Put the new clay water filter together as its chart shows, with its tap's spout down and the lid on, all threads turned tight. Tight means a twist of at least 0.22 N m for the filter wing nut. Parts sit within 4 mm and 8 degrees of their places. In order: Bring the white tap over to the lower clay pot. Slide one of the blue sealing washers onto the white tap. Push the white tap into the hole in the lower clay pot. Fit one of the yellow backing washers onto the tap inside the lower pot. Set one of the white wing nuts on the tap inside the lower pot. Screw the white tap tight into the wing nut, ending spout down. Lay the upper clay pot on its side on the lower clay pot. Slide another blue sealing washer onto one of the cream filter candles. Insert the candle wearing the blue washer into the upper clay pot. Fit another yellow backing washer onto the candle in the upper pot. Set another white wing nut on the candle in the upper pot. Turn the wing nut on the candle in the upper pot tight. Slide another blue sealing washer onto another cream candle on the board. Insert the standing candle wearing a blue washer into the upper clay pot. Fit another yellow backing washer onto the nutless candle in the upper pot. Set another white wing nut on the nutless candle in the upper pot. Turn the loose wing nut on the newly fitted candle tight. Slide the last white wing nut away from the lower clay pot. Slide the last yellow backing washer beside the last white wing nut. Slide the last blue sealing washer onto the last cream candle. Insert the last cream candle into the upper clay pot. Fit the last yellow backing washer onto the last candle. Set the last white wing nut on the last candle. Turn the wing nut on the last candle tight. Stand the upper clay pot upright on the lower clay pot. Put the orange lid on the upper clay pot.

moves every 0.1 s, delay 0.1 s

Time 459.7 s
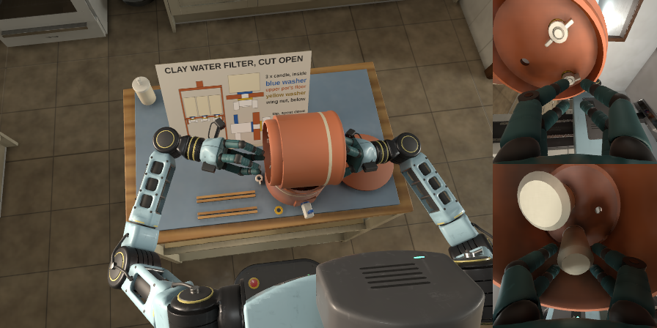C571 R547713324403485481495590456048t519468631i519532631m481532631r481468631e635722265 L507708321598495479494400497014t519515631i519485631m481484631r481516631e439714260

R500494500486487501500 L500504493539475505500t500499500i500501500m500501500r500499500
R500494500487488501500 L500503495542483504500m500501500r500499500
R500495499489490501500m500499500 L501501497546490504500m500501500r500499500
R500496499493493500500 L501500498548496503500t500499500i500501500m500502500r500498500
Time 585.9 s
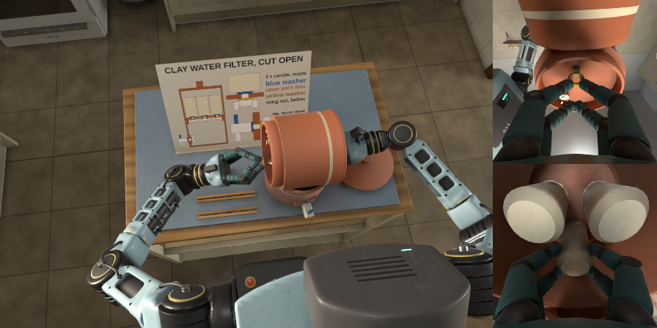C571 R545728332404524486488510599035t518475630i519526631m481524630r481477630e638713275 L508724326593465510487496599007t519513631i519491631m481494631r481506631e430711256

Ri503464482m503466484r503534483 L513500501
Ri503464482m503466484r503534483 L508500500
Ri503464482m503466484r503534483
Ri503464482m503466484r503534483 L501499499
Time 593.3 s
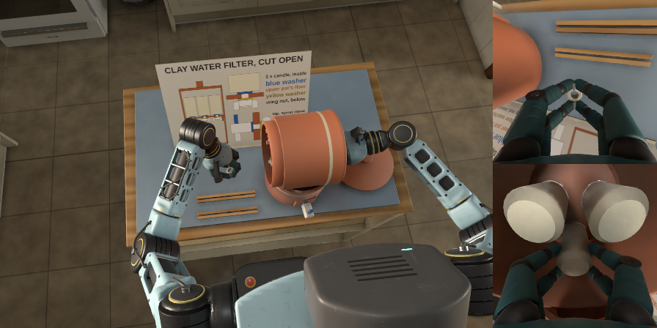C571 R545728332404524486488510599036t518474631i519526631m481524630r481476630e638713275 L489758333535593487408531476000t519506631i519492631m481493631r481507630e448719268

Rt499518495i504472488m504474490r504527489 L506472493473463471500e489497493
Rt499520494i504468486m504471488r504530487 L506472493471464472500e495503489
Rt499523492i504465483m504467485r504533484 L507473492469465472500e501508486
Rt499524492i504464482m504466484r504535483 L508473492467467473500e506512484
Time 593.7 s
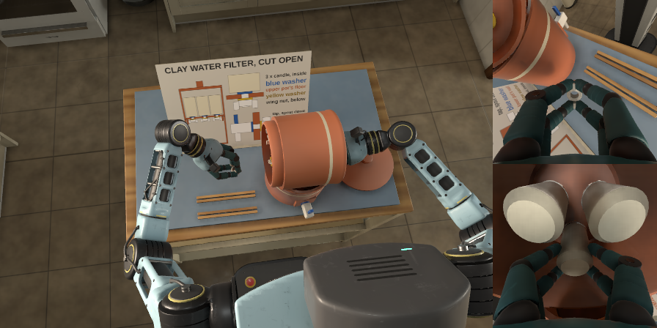C571 R545728332404524486488510599035t518474631i519526631m481524630r481476630e638713275 L492749331567572483439541432000t519506631i519492631m481493631r481506630e445718265

Ri504464482m504466484r504535483 L508474492466468473500
Ri504464482m504466484r504534483 L508474492465469473500
Rt499523492i504464482m504466484r504534483 L508474491464470473500
Ri504464482m504466484r504534483 L508474491462472472500
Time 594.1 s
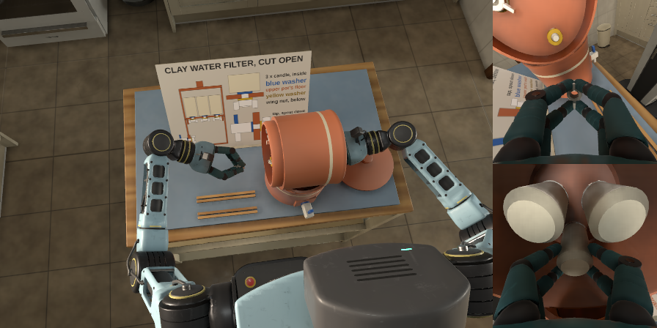C571 R545728332404524486488510599035t518474631i519525631m481524630r481476630e638713275 L495740329589544490478522405000t519506631i519492631m481493631r481506630e446722259

Ri504464482m504466484r504534483 L510474491462474472500
Ri504464482m504466484r504534483 L511476492464477473500
Ri504464482m504466484r504534483 L513479493469481477500t500481489
Ri504464482m504466484r504534483 L517485495477487482500
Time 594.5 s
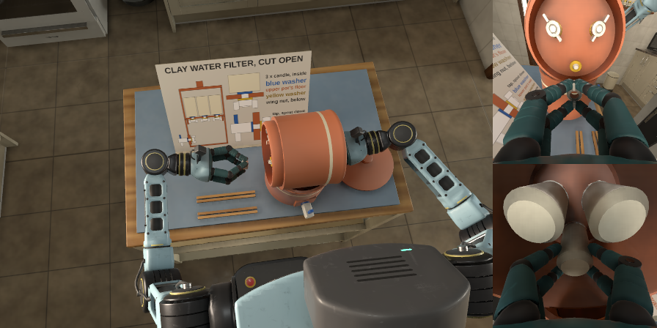C571 R545728332404524486488510599035t518474631i519525631m481524630r481476630e638713275 L498731327599515505508484402000t519506631i519492631m481493631r481506630e451727249

Ri504464482m504466484r504534483 L518491497485492488500
Ri504464482m504466484r504534483 L517496499
Ri504464482m504466484r504534483 L512499500
Ri504464482m504466484r504534483
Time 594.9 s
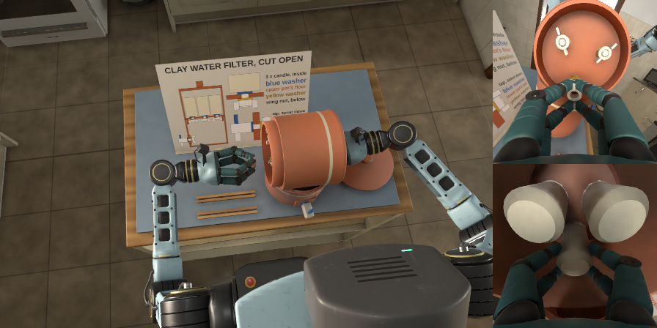C571 R545728332404524486488510599035t518474631i519525631m481524630r481476630e638713275 L504727327599504513513466407000t519506631i519492631m481493631r481506630e456730243

Ri504464482m504466484r504534483 L503499499
Ri504464482m504466484r504534483
Ri504464482m504466484r504534483
Ri504464482m504466484r504534484
Ri504464482m504466484r504534484
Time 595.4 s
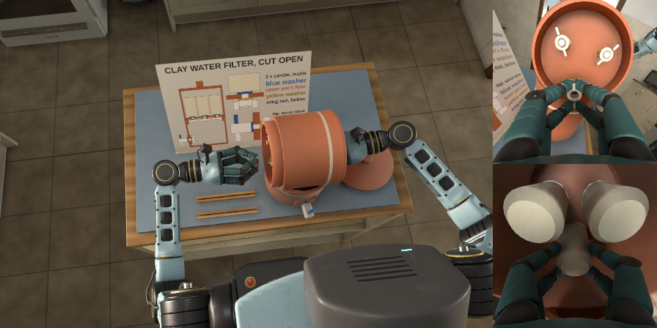C571 R545728332404524486488510599035t518474631i519525631m481524630r481476630e638713275 L505727327599503513513466407000t519506631i519492631m481493631r481506630e457731243

Ri504464482m504466484r504534483 L501500499
Ri504464482m504466484r504534483 L503501498
Ri504464482m504466484r504534483 L506501498
Ri504464482m504466484r504534484 L507501498
Ri504464482m504466484r504534484 L507500499
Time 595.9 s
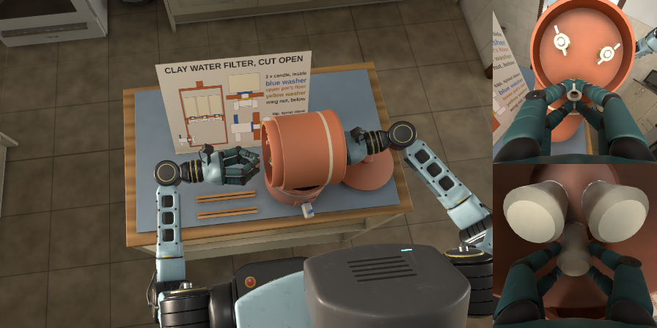C571 R545728332404524486488510599035t518474631i519525631m481524630r481476630e638713275 L507728327599503513513466407000t519506631i519492631m481493631r481506630e457731243

Ri504464482m504466484r504534484 L507500500
Ri504464482m504466484r504534483 L507500500
Ri504464482m504466484r504534483 L507500500
Ri504464482m504466484r504534484 L506500500
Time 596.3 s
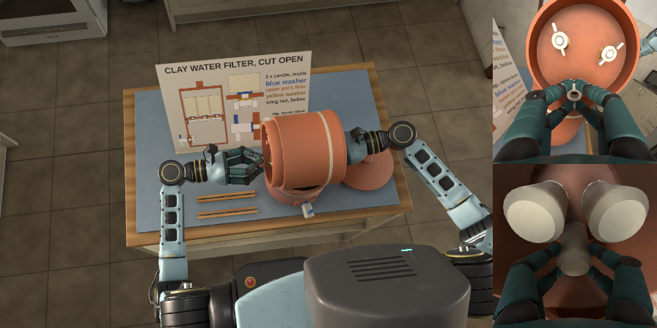C571 R545728332404524486488510599035t518474631i519525631m481524630r481476630e638713275 L509728327599503513513466407000t519506631i519492631m481493631r481506630e458731243

Ri504464482m504466484r504534484 L506499500
Ri504464482m504466484r504534483 L506499499
Ri504464482m504466484r504534483 L506499499
Ri504464482m504466484r504534484 L506500499
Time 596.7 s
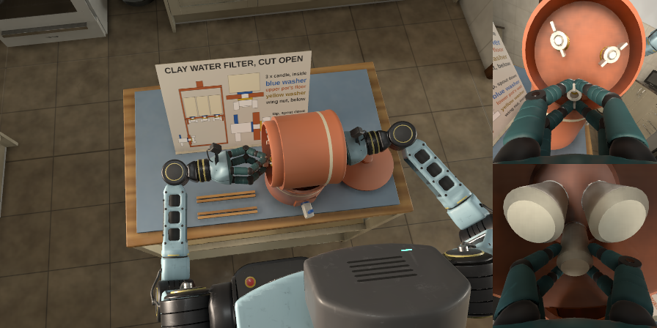C571 R545728332404524486488510599035t518474631i519525631m481524630r481476630e638713275 L511728327599503513513466407000t519506631i519492631m481493631r481506630e459731243

Ri504464482m504466484r504534484 L505500500
Ri504464482m504466484r504534484 L505500500
Ri504464482m504466484r504534483 L505500500
Ri504464482m504466484r504534483 L504500499
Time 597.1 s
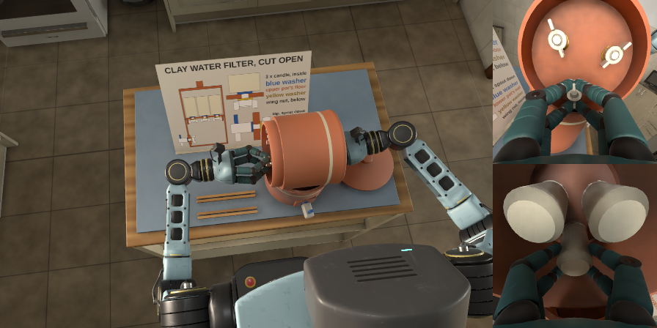C571 R545728332404524486488510599035t518474631i519525631m481524630r481476630e638713275 L513728327599503513513466407000t519506631i519492631m481493631r481506630e460731244

Ri504464482m504466484r504534483
Ri504464482m504466484r504534483 L499499498
Ri504464482m504466484r504534483
Ri504464482m504466484r504534483 Lt499481490i500532478m500529481
Ri504464482m504466484r504534483
